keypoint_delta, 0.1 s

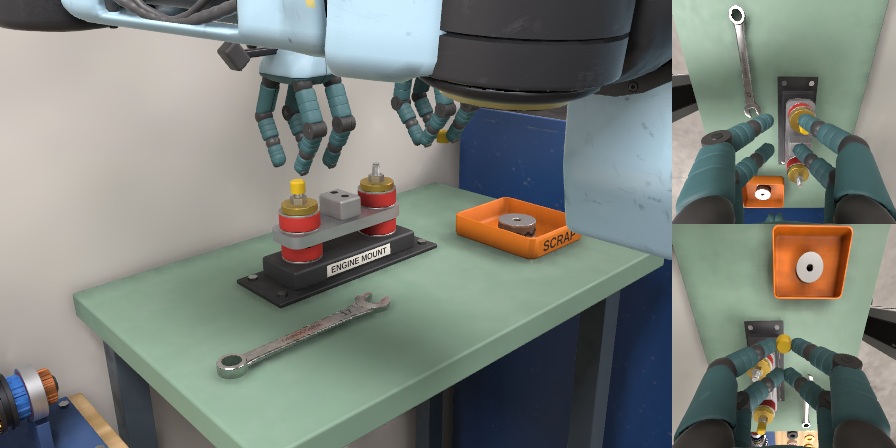R 111 191 827, 1 100 0, 63 -1 -77, 13, tips 18 -14 131, 19 14 131, -19 6 130, -19 -6 130. L -40 185 719, 0 100 1, -64 -1 77, 25, tips 19 22 131, 19 -18 131, -19 -19 131, -19 19 131. Base. Camera 346, -1 35 94, 100 4 0

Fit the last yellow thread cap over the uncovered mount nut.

R454499493507499490491499510t500505498i500493497m500493497r500507497 L495494438483499521518499478t500512500i500484500m500484500r500515500 B500500500
